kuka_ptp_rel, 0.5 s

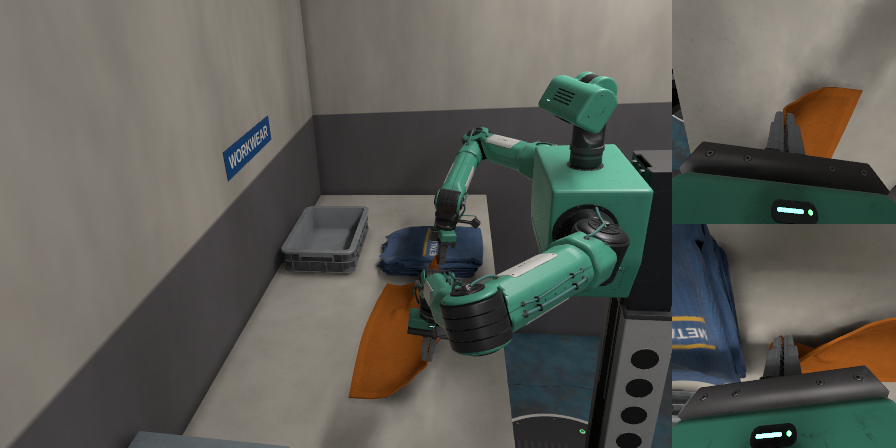R joints 82 62 -102 137 -113 79 -115, 400 -241 134, 12 0 -99, -23 97 -2, 3. L joints 102 54 -125 134 70 -66 -6, 420 231 129, 12 0 -99, 99 1 12, 3. Torso joints 681. Base. Camera 350 1309 1016, 22 -88 -43, -98 -20 -9

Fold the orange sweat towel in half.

R: PTP_REL {A1 -3.67, A2 1.28, A3 -2.49, A4 4.53, A5 -7.52, A6 -0.42, A7 4.12}
R: GRIP(0.0)
L: PTP_REL {A1 -6.35, A2 1.80, A3 1.21, A4 4.61, A5 -8.46, A6 -2.58, A7 5.38}
L: GRIP(0.4)
SET_torso({t1 1.2})
